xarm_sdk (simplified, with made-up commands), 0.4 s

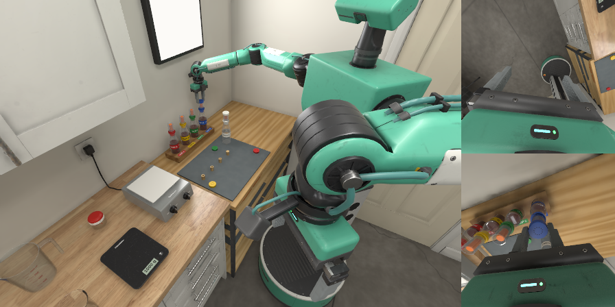R 468 -790 260, 0 0 -100, -84 -54 0, 40. L 542 448 589, 0 0 -100, 0 -100 0, 110. Base. Camera 689 583 932, -23 -74 -64, -95 30 -1
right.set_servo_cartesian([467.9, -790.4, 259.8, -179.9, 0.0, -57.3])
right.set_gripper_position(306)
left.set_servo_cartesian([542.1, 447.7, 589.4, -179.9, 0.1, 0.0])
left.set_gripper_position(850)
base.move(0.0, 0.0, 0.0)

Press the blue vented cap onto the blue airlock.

right.set_servo_cartesian([469.0, -790.7, 251.0, -179.9, 0.1, -57.3])
right.set_gripper_position(229)
left.set_servo_cartesian([541.4, 448.6, 589.2, -180.0, 0.1, 0.0])
